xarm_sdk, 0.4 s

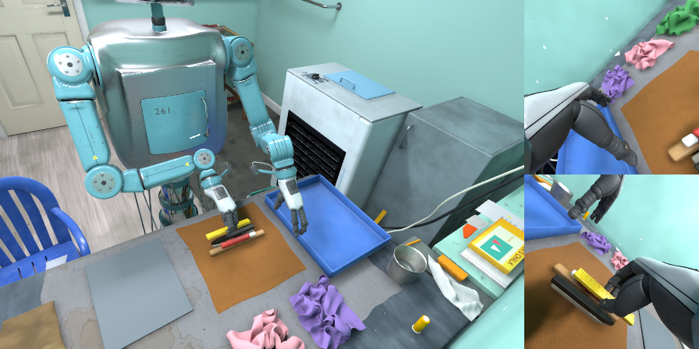R 395 47 73, 25 0 -97, 97 1 25, 15, tips 16 32 124, 22 61 125, 4 61 125. L 494 195 129, 0 0 -100, -100 0 0, 96, tips 15 12 123, 21 -106 124, 4 -106 125. Base. Camera 945 -253 814, -62 46 -64, 53 84 9
right.set_servo_cartesian([395.3, 46.8, 73.0, 165.5, 0.2, 90.4])
right.set_gripper_position(129)
right.move_thumb(15.5, 31.6, 124.3)
right.move_index(21.5, 61.1, 125.2)
right.move_middle(4.1, 61.2, 125.3)
left.set_servo_cartesian([494.1, 195.0, 128.7, -180.0, 0.0, -90.0])
left.set_gripper_position(850)
left.move_thumb(15.1, 12.0, 123.1)
left.move_index(21.2, -105.7, 124.2)
left.move_middle(4.1, -106.2, 125.3)
base.move(0.0, 0.0, 0.0)

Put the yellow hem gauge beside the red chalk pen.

right.set_servo_cartesian([397.2, 67.7, 54.7, 165.1, 0.0, 90.6])
right.set_gripper_position(4)
right.move_thumb(17.0, 50.9, 117.7)
right.move_index(20.7, 49.5, 121.3)
right.move_middle(4.3, 54.9, 122.6)
left.set_servo_cartesian([494.1, 194.8, 128.6, -180.0, 0.0, -90.0])
base.move(-0.2, -0.1, 0.0)
